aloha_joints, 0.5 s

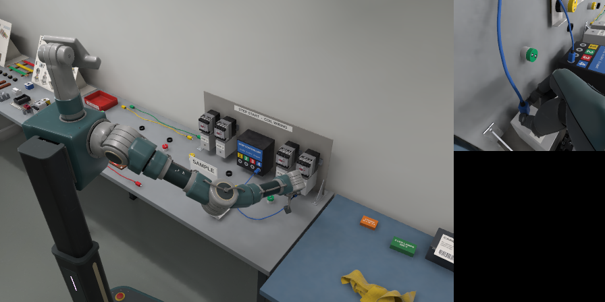R joints 16 58 -10 49 101 -55 -148, 523 -609 76, 64 -38 -67, 19 92 -34, 3, tips 15 33 124, 16 58 126, 7 45 63, -10 43 55, -22 42 51. Torso joints 802. Base. Camera -727 -904 1255, 72 35 -61, 42 -91 -2
[0.287, 1.021, -0.167, 0.855, 1.764, -0.967, -2.588, 0.03, 0.015, 0.033, 0.124, 0.016, 0.058, 0.126, 0.007, 0.045, 0.063, -0.010, 0.043, 0.055, -0.022, 0.042, 0.051, 0.802, 0.000, 0.000, 0.000]

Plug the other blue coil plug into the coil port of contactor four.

[0.362, 0.995, -0.193, 0.789, 1.737, -0.986, -2.610, 0.00, 0.016, 0.048, 0.119, 0.018, 0.042, 0.120, 0.007, 0.045, 0.063, -0.010, 0.043, 0.055, -0.022, 0.042, 0.050, 0.802, 0.000, 0.000, 0.000]
